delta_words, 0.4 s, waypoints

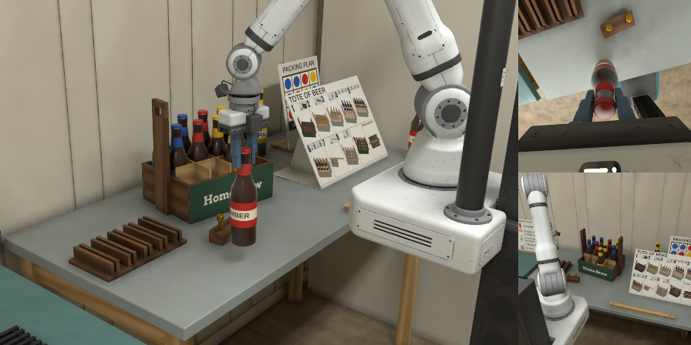R -23 483 1350, 1 100 0, 75 0 67, 31. Base. Camera 733, 1 35 94, 100 -2 0

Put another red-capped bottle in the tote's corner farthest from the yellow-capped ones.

R left 59 up 90 away 106 tipaway 0 close 31 B500500500
